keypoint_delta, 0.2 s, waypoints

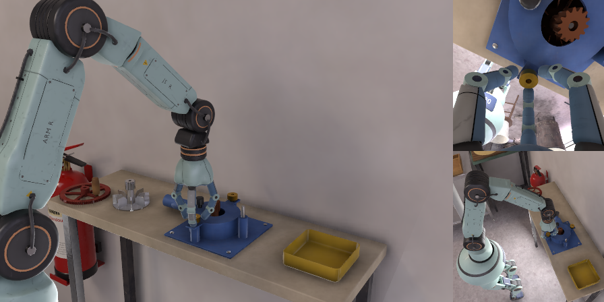R -75 534 1085, 0 100 0, 83 0 -55, 34, tips 0 -25 147, 22 12 146, -21 12 147. Base. Camera 606, 0 32 95, 100 0 0

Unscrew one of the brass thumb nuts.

R500500500524500509476500491t500505500i496498500m505497500 B500500500
